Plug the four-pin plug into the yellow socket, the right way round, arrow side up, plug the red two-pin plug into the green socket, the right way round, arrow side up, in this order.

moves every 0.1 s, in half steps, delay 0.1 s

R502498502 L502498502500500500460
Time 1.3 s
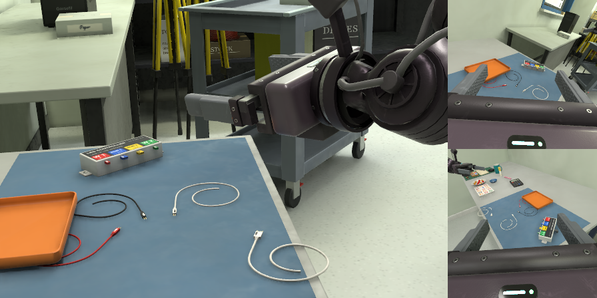C520 R497527556461526412409504541110e597525627 L501539408435511575573484566110e614517394

L503504506496502500460
L505516514490506497460
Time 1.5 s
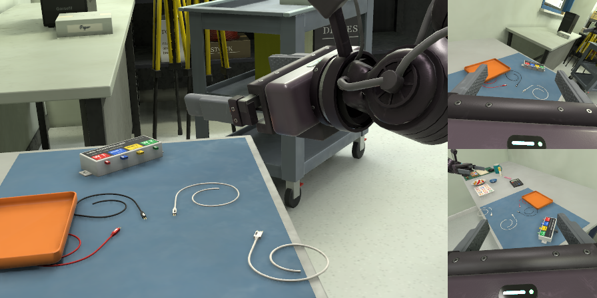C520 R497527556461526412409504541110e597525627 L501539408435511575573484566110e614517394

L506528523482512495500
L505540531475516492460
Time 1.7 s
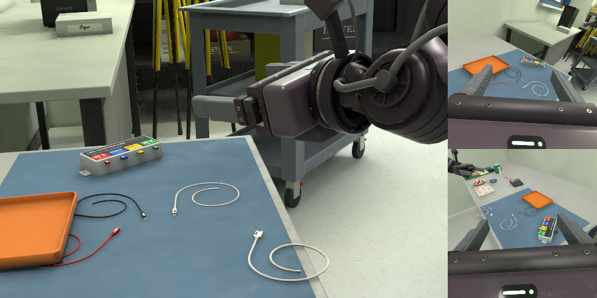C520 R497527556461526412409504541110e597525627 L501542410437516576575486565087e614516393

L507548535471518492460
L509548535471520492460
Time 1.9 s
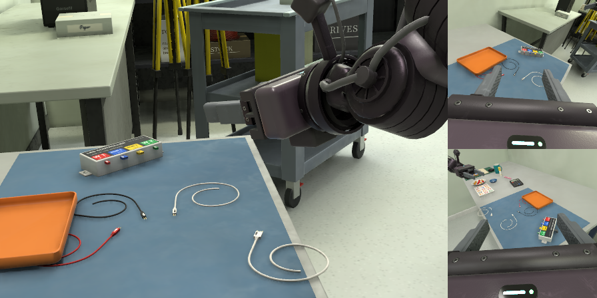C520 R497527556461526412409504541110e597525627 L502547413443526578579490561059e612512390

L509546535471520492470
L507548535471518492500
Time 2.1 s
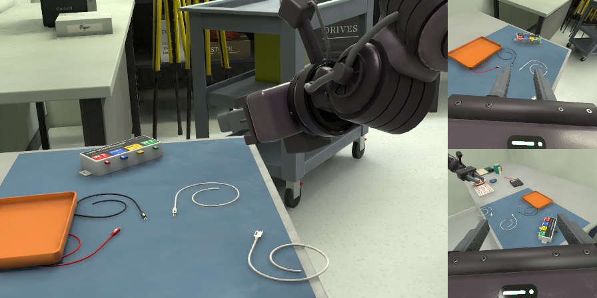C520 R497527556461526412409504541110e597525627 L502551416448534579582493557037e609509388

L509548535471518490500
L509546535471518490500
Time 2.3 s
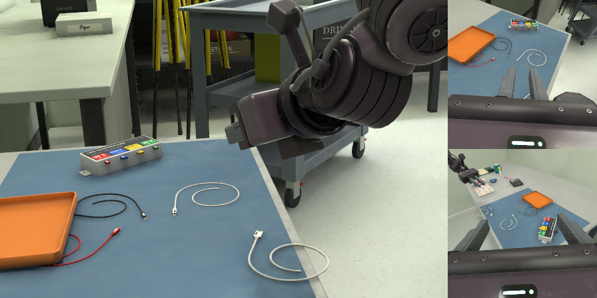C520 R497527556461526412409504541110e597525627 L503558421457547577587497550021e606505386

L507546535471518492500
L507548537471520492500
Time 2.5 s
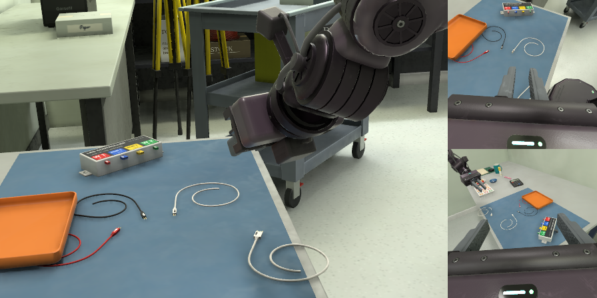C520 R497527556461526412409504541110e597525627 L504563425465557574590499543021e602501384

L507544533475518492500e449456488
L508536525478512494500e462478495
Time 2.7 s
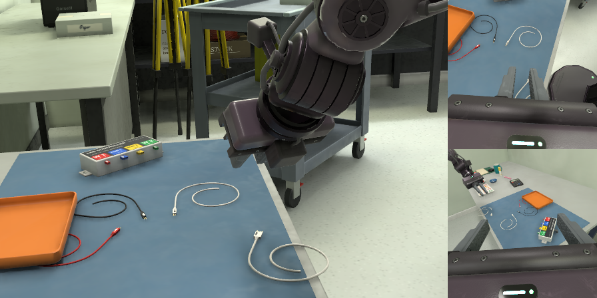C520 R497527556461526412409504541110e597525627 L504569429472566570593501536021e597496382

L508530519480510494500e472504502
L508534523480512494500e473538510
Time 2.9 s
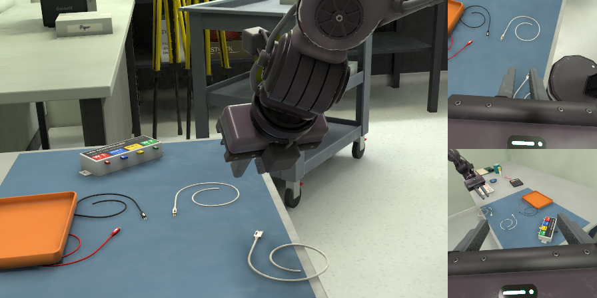C520 R496527556461526412409504541110e597525627 L505573431477572566595501532021e592493382

R504500500 L509548531477516492500e464558517
L509562535475518492500
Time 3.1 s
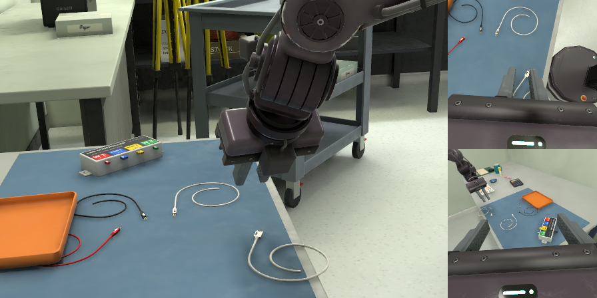C520 R497527556461526412409504541110e597525627 L506578434482577561596501527021e590497382

L505572531474516494500
L506572523480512494500
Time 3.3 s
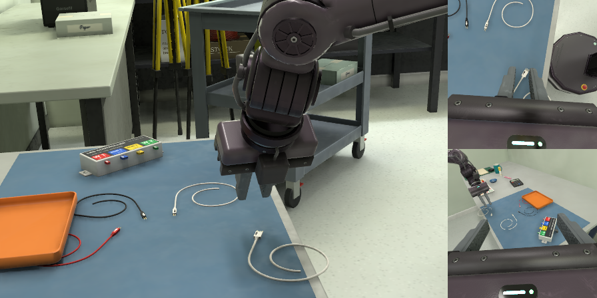C520 R497527556461526412409504541110e597525627 L506585437488583554598501520021e585504385

L503552510
L504530502
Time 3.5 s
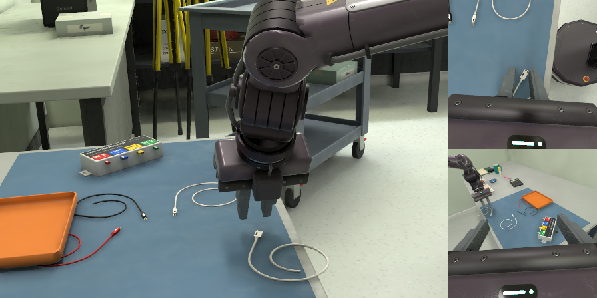C520 R497527556461526412409504542110e597525627 L507593440492586550599500516021e582510388

L504512500
hold
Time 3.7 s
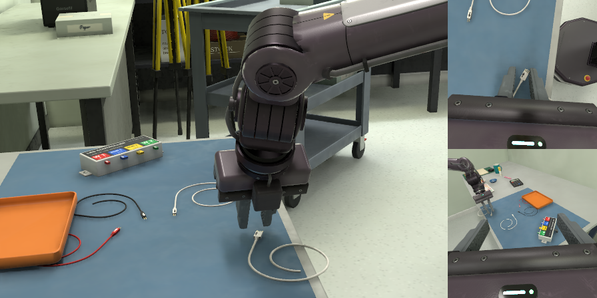C520 R497527556461526412409504541110e597525627 L507596440492587549599500516021e581512389

hold
hold
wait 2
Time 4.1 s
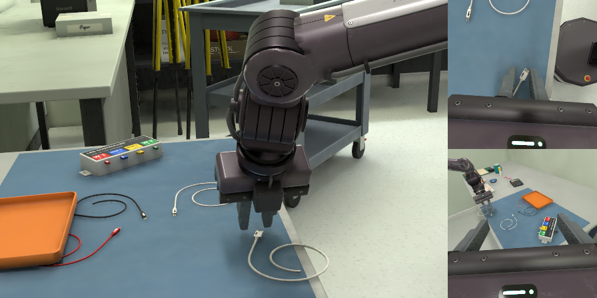C520 R497527556461526412409504541110e597525627 L507596440492587549599500517021e581512389

L502496500
hold
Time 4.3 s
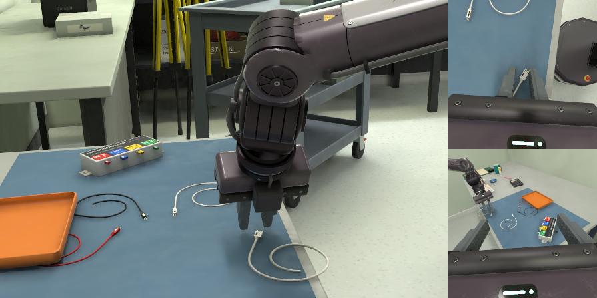C520 R497527556461526412409504541110e597525627 L507596440492587549599500517021e581512389

hold
hold
L506506502
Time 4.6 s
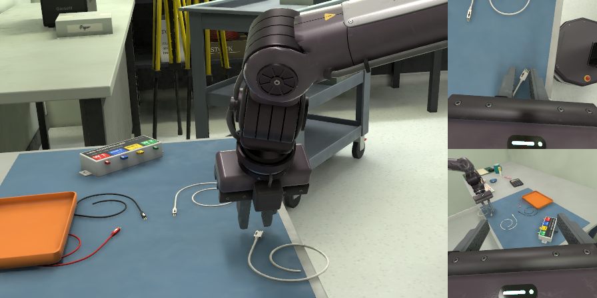C520 R497527556461526412409504541110e597525627 L507595440492587549599500517021e581512389

L510512503
L508512503
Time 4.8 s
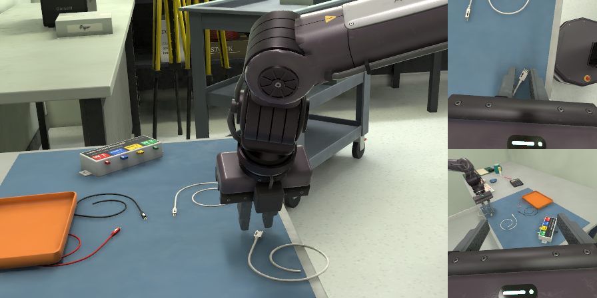C520 R497527556461526412409504541110e597525627 L507597440492587549599500517021e581512389

L504508500
L504506500
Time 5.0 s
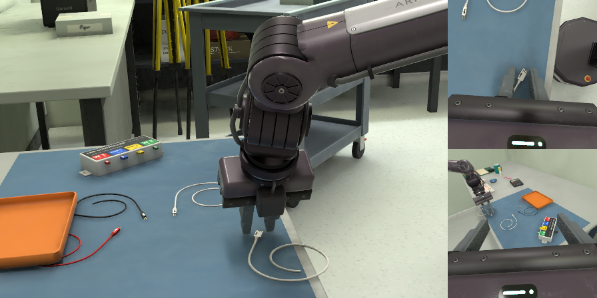C520 R497527556461526412409504541110e597525627 L508598440491587549599500517021e581512389

L504506500
L502506500
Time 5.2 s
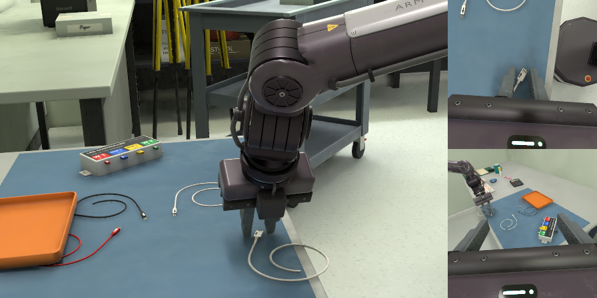C520 R497527556461526412409504541110e597525627 L508599440492587549599500517021e581513389

L502504500
hold
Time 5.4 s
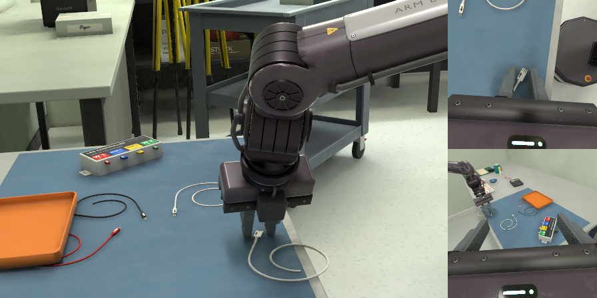C520 R497527556461526412409504541110e597525627 L508599440492587549599500517021e581513390

L502500500500500500479
hold
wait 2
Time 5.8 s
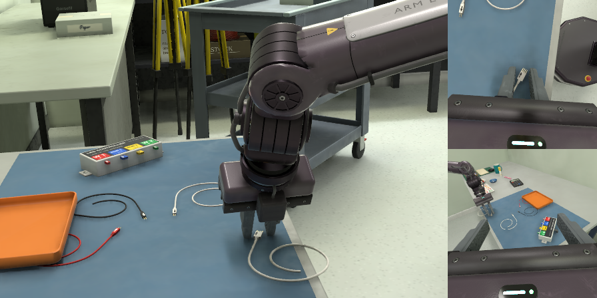C520 R497527556461526412409504541110e597525627 L508599440492587549599500517021e581513390

hold
hold
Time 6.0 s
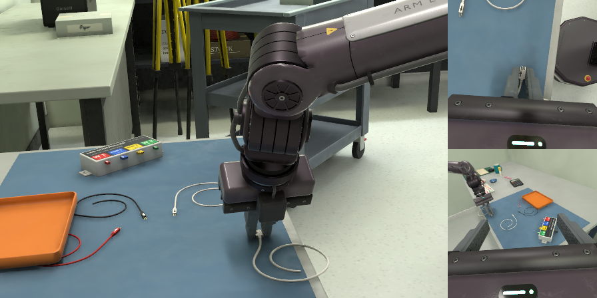C520 R497527556461526412409504541110e597525627 L508599440492587549599500517009e581513390

hold
hold
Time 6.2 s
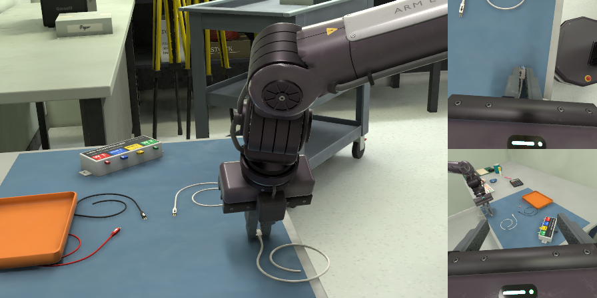C520 R497527556461526412409504541110e597525627 L508599440492587549599500517009e581513390

L502486502
L500468506
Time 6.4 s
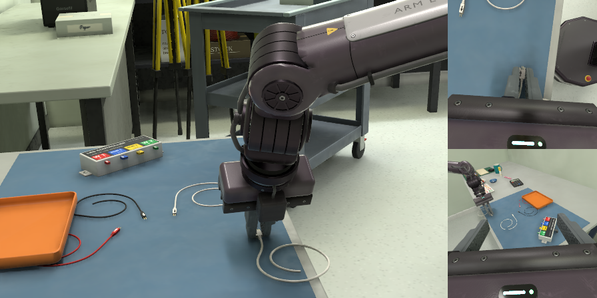C520 R497527556461526412409504541110e597525627 L508599440492587549599500517009e581513390

L493440513500498500500
L486422523500494500500
